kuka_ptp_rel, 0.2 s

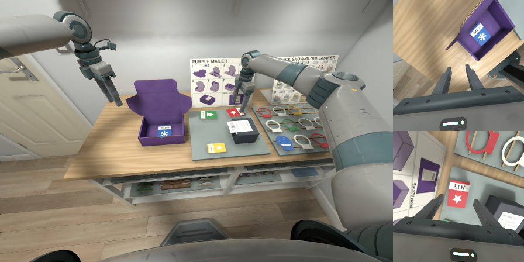R joints 88 35 -91 64 89 -87 111, 753 -323 884, -1 0 -100, -99 -14 1, 96. L joints 112 44 -107 91 106 -89 6, 645 303 1036, 0 0 -100, -62 -79 0, 44. Torso joints 664. Base. Head -6 49. Camera 135 -8 1386, 65 -6 -76, -10 -100 0

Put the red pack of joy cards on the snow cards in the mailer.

R: PTP_REL {A1 -0.20, A2 0.02, A3 0.12, A4 0.05, A5 -0.17, A6 0.07, A7 0.04}
L: PTP_REL {A1 0.02, A2 0.03, A3 0.00, A4 0.06, A5 0.00, A6 0.01, A7 0.02}
